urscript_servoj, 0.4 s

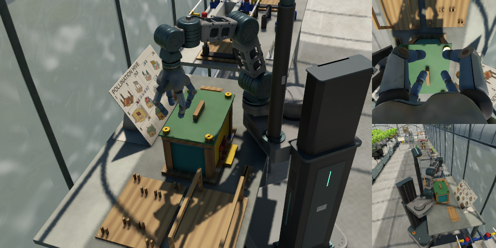R joints -78 -26 12 74 -3 94 102, 5 523 305, 0 0 -100, 100 9 0, 60, tips 0 -39 158, 40 0 158, 0 40 158, -39 0 157. Torso joints 586. Base. Camera -1004 783 1061, 75 -22 -62, -33 -94 -7
servoj([-1.3534, -0.4563, 0.2048, 1.2981, -0.0509, 1.6397, 1.7730])
rq_move(160)
set_thumb([0.000, -0.039, 0.158])
set_index([0.040, 0.000, 0.158])
set_middle([0.000, 0.040, 0.158])
set_ring([-0.039, 0.000, 0.157])
set_torso([0.586])
set_base([0.000, 0.000, 0.0000])

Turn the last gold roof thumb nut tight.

halt
